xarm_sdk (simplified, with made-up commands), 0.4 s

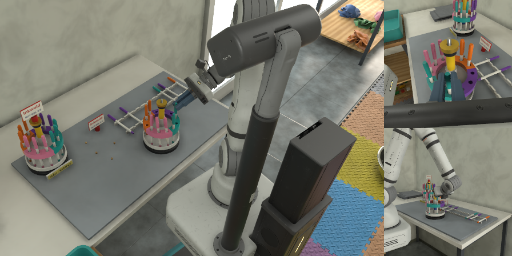R 382 -21 173, 15 87 -47, 99 -17 0, 9. Base. Camera -361 610 1033, 51 -49 -70, -64 -76 6
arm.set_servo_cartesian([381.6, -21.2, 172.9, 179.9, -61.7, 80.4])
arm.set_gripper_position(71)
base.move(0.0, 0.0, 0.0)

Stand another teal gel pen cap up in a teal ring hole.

arm.set_servo_cartesian([393.7, -23.6, 173.5, 180.0, -61.7, 80.3])
arm.set_gripper_position(50)
base.move(0.1, 0.0, 0.0)
